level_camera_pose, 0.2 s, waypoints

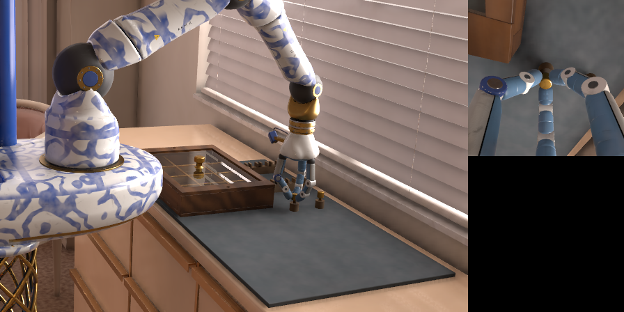R 181 564 1693, -1 100 0, 98 1 19, 11, tips 0 -14 146, 11 6 147, -12 6 146. Base. Camera 614, 2 27 96, 100 -7 0
R545641673499600500598501519011t500500500i500500500m500500500 B500500500

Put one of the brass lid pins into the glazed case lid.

R545641673499600500598501519000t500510494i486492491m514492491
